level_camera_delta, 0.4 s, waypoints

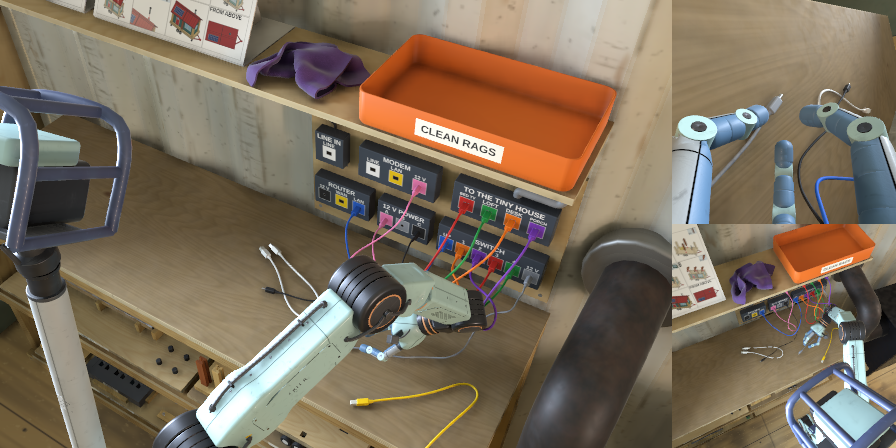R 61 1237 910, -81 56 16, -6 -36 93, 32, tips 0 -24 146, 21 12 147, -21 12 147. Base. Camera 1298, 0 70 72, 100 0 0

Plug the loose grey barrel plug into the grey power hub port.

R492509504500498501499t500499500i499499500m501500500 B500500500
